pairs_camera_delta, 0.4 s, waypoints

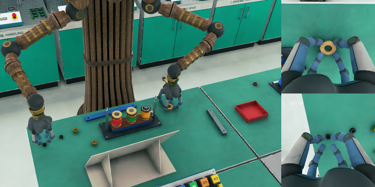R -544 254 1836, -5 75 65, 92 29 -25, 33, tips 0 -26 179, 27 0 179, 0 27 179, -26 0 179. L 186 78 2161, -6 76 65, 38 -59 72, 54, tips 0 37 179, 37 0 179, 0 -37 179, -36 0 179. Base. Camera 1478, 6 -76 -65

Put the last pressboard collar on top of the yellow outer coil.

R: position x=+0 y=+0 z=+0 rotation rx=-0.1 ry=-0.7 rz=-0.5 grip=+1 thumb thumb_x=+0 thumb_y=-1 thumb_z=+0 index index_x=+0 index_y=+0 index_z=+0 middle middle_x=+0 middle_y=+0 middle_z=+0 ring ring_x=+0 ring_y=+0 ring_z=+0 | L: position x=+0 y=-28 z=-26 rotation rx=+0.1 ry=-0.4 rz=+0.0 grip=-15 thumb thumb_x=+0 thumb_y=-3 thumb_z=-1 index index_x=-3 index_y=+0 index_z=-2 middle middle_x=+0 middle_y=+4 middle_z=-2 ring ring_x=+3 ring_y=+0 ring_z=-2 | base forward=+1 left=+1 turn_left=+0.0
